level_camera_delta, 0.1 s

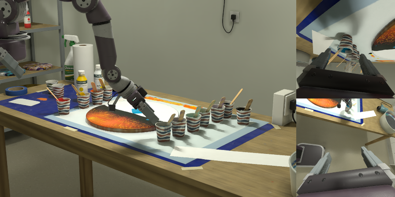R -404 306 1324, 56 77 31, 80 -40 -46, 94. L 11 540 1693, 65 75 10, -16 1 99, 90. Camera 1405, 0 27 96, 100 1 0

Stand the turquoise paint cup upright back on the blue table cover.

R500500500500500500500 L495460499498499513500
